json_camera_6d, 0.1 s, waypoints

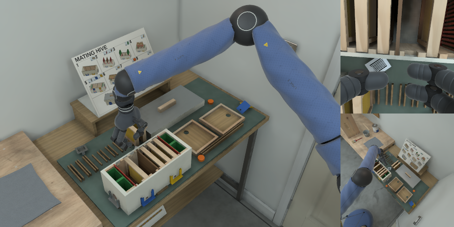R -160 114 1394, 4 74 67, -73 48 -49, 23, tips 0 -23 158, 15 22 160, -15 22 160. Base. Camera 1189, -1 -75 -66
{"arm": {"position": [-0.160, 0.114, 1.394], "rotation": [0.683, 0.474, -0.556, -0.730, 0.479, -0.488], "gripper": 0.023, "thumb": [0.000, -0.023, 0.158], "index": [0.015, 0.022, 0.160], "middle": [-0.015, 0.022, 0.160]}, "base": [0.000, 0.000, 0.000]}

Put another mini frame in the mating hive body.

{"arm": {"position": [-0.173, 0.076, 1.452], "rotation": [0.682, 0.479, -0.552, -0.730, 0.495, -0.472], "gripper": 0.024, "thumb": [0.000, -0.024, 0.158], "index": [0.015, 0.022, 0.160], "middle": [-0.015, 0.022, 0.160]}, "base": [0.000, 0.000, 0.000]}
